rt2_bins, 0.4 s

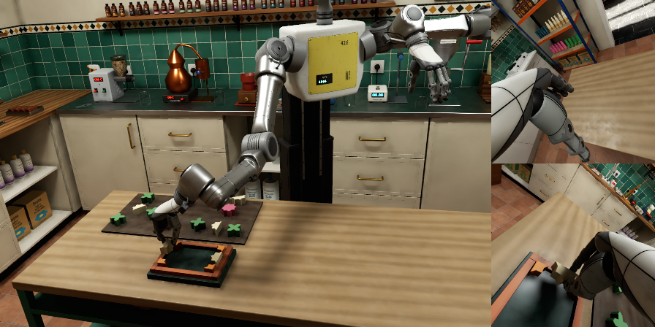R 469 -764 916, 0 0 -100, -61 -79 0, 4, tips 16 37 134, 17 67 135, 7 48 67, -11 46 61. L 565 46 1263, 0 0 -100, -100 0 0, 104, tips 9 10 133, 25 -112 135, 6 -113 135, -11 -113 131. Base. Camera 1588 -875 1631, -87 29 -40, 34 94 -7

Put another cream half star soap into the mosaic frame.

0 128 130 120 128 128 126 255 128 128 128 128 128 128 128 128 128 128 128 128 128 128 128 128 128 128 0 128 128 128 128 128 128 128 128 128 128 128 128 128 128 128
